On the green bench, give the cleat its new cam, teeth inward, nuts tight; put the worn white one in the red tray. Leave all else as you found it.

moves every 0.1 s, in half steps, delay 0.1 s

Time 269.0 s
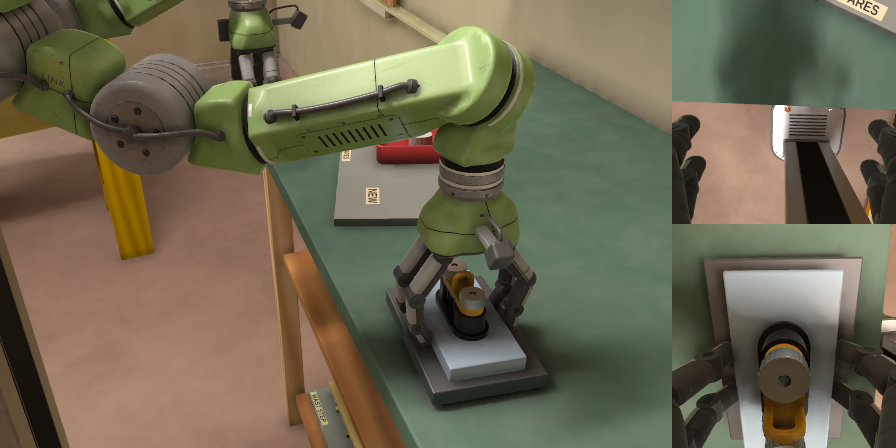C530 R529612398500600500402500480073t519456647i518545647m482544647r482456647e454560414 L466597524500600500529500404126t518574647i518426647m482426647r482574647e394559514

Rt500502500i500497500m500497500r500504500
Rt500499500i500501500m500501500r500499500
Rt500499500i500501500m500501500r500499500
Rt500498500i500502500m500502500r500498500
Rt500498500i500502500m500502500r500498500
Rt500494500i500505500m500505500r500495500
Rt500492500i500507500m500507500r500492500
Rt500494500
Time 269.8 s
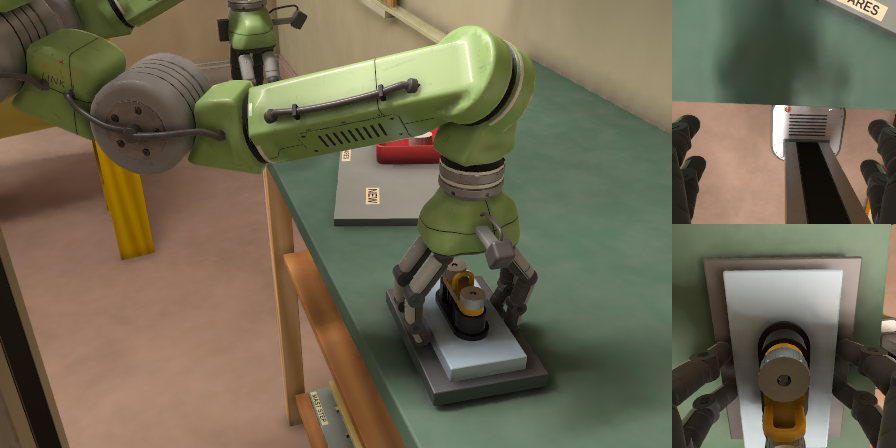C530 R529612398500600500402500480088t519448647i518552647m482551647r482449647e454560414 L466597524500600500529500404126t518574647i518426647m482426647r482574647e394559514

Rr500496500
Ri500501500
hold
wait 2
R498476501
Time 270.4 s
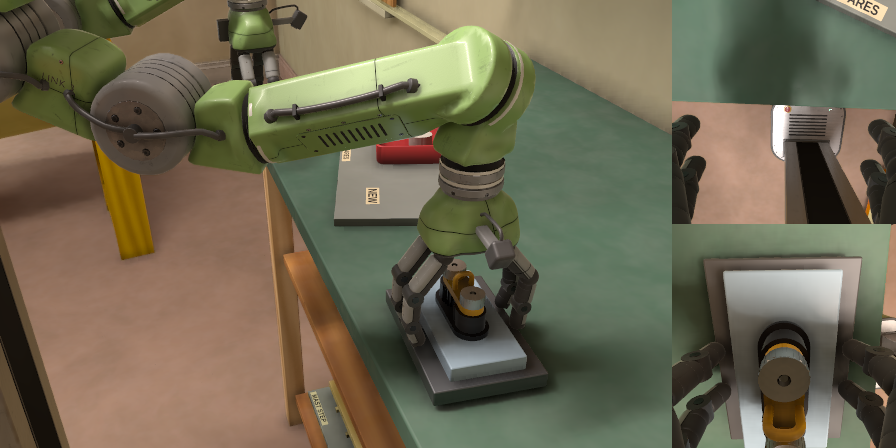C530 R529612398500600500402500480091t519447647i518554647m482553647r482446647e454560414 L466597524500600500529500404126t518574647i518426647m482426647r482574647e394559514

R498452501
R496438500
R496434500
R497430499
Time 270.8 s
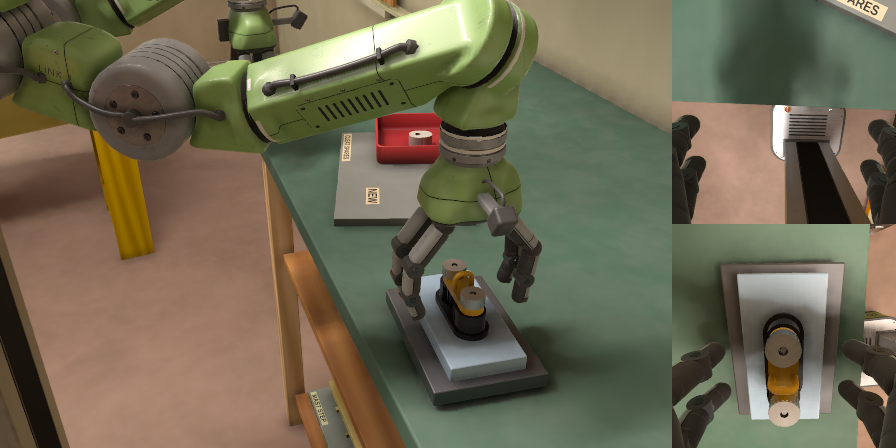C530 R529600398500600500402500479091t519447647i518554647m482553647r482446647e455554413 L466597524500600500529500404126t518574647i518426647m482426647r482574647e394559514

R493434495
R476446475
R457460451e480490489
R442470432e470506485
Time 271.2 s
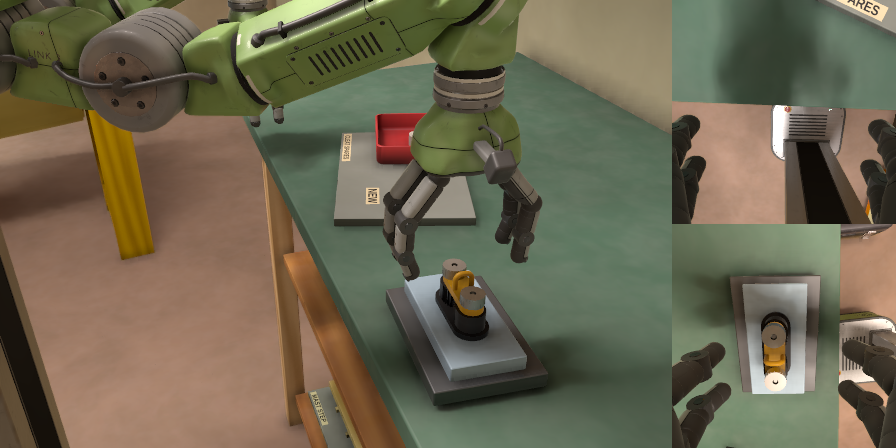C530 R524588393500600500402500480091t519446647i518554647m482554647r482446647e453548412 L466598524500600500529500404126t518574647i518426647m482426647r482574647e394560514

R432478419e468506484
R430482420e469500486
R436484426e476498486
R452488442
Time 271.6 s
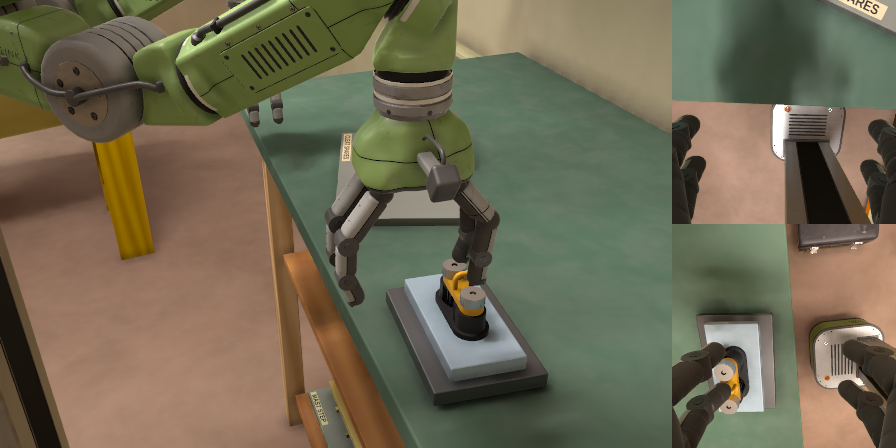C530 R509584374501600500402501480091t519446647i518554647m482554647r482446647e446549409 L466597523500600500529500404126t518574647i518426647m482426647r482574647e394560514

R468494461498500501500
R482500481
hold
hold
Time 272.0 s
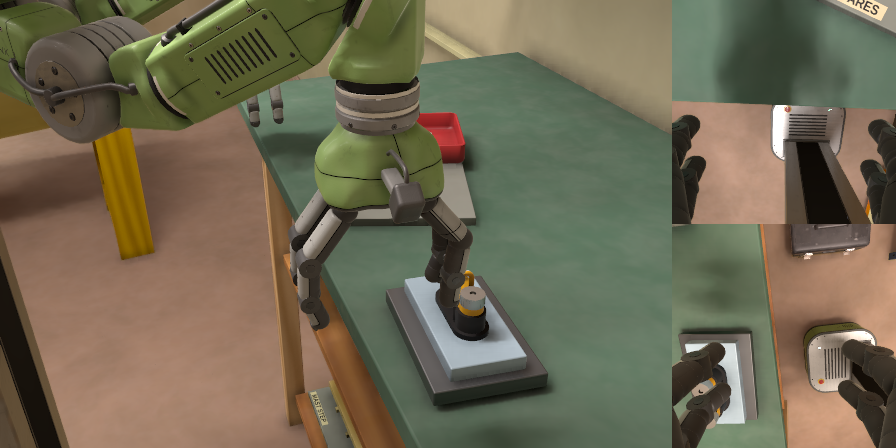C530 R506583370500600500402500480091t519446647i518554647m482554647r482446647e444549408 L466597524500600500529500404126t518574647i518426647m482426647r482574647e394560514

hold
R498498501499500498500
hold
hold
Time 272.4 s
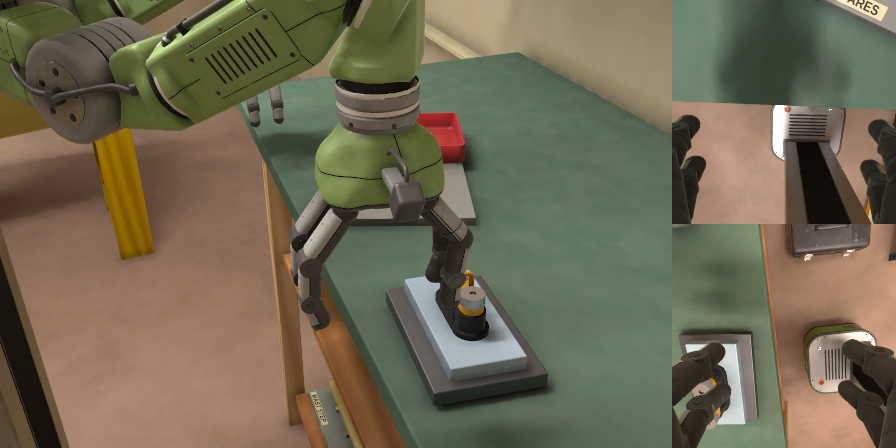C530 R506583370501600499402501480091t519446647i518554647m482554647r482446647e444549408 L466597524500600500529500404126t518574647i518426647m482426647r482574647e394560514

hold
hold
hold
hold
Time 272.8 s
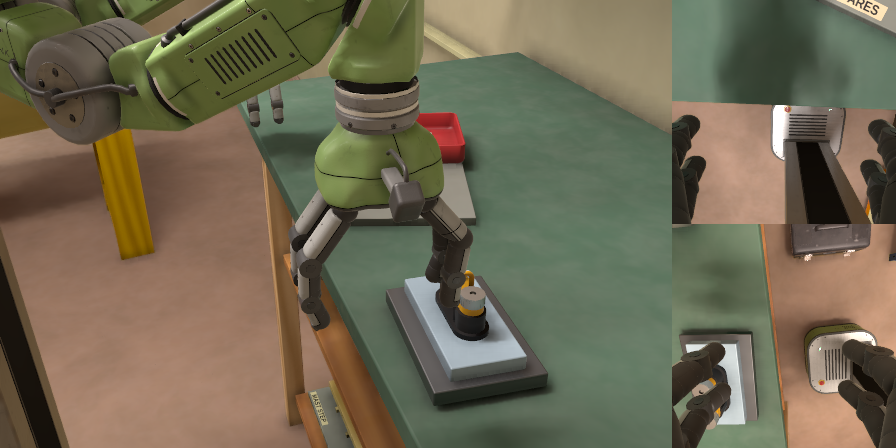C530 R506583370501600499402501480091t519446647i518554647m482554647r482446647e444549408 L466597524500600500529500404126t518574647i518426647m482426647r482574647e394560514

hold
hold
hold
hold
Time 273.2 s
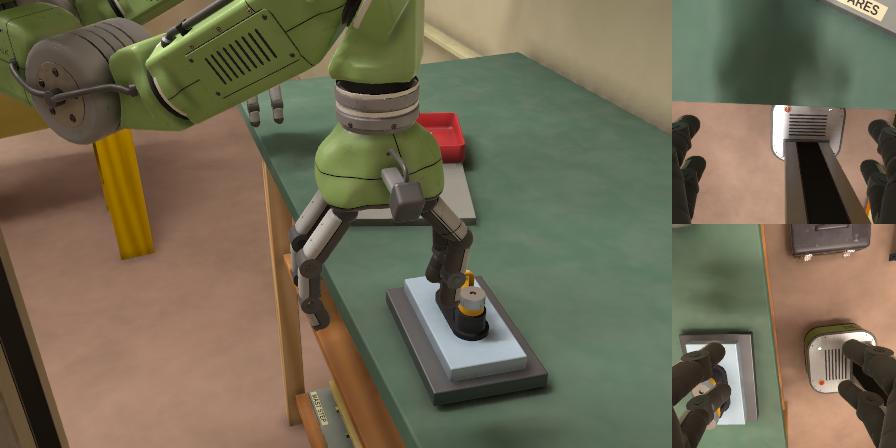C530 R506583370501600499402501480091t519446647i518554647m482554647r482446647e444549408 L466597524500600500529500404126t518574647i518426647m482426647r482574647e394560514

done
